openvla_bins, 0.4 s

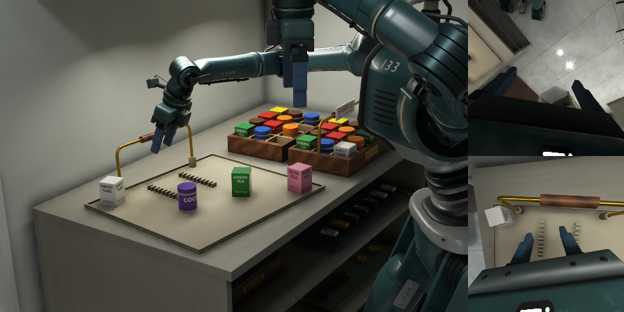R -183 -30 1974, -31 82 47, 43 -32 84, 52. L 98 -108 1269, 3 94 34, 7 34 -94, 110. Base. Camera 776, -3 -94 -35

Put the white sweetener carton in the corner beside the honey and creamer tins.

76 151 78 137 116 141 120 128 128 128 128 128 128 255 128 128 128
